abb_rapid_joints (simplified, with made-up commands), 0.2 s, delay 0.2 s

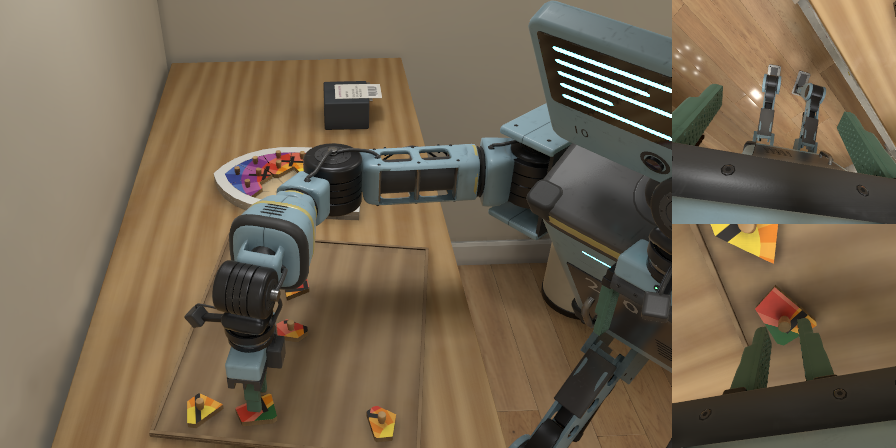R joints 122 42 -87 75 -91 93 82, 617 -312 52, 0 0 -100, -75 -66 0, 27. L joints 140 27 -60 114 -57 115 -81, 350 107 289, 0 0 -100, 0 -100 0, 110. Torso joints 329. Base. Camera 1004 322 915, -52 -61 -60, -76 66 -1
T_ROB_R: MoveAbsJ [122.4,42.3,-86.9,75.4,-90.8,93.1,81.5], v10, fine, tool0;
T_ROB_R: g_MoveTo 26.9;
T_ROB_L: MoveAbsJ [140.1,26.7,-60.4,113.7,-57.3,115.4,-81.1], v10, fine, tool0;
T_ROB_L: g_MoveTo 110.0;
Set_torso [329.5];
Set_base [0.0,0.0,0.0];

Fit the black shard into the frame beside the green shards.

T_ROB_R: MoveAbsJ [121.9,42.6,-87.0,75.5,-91.1,92.5,80.9], v20, fine, tool0;
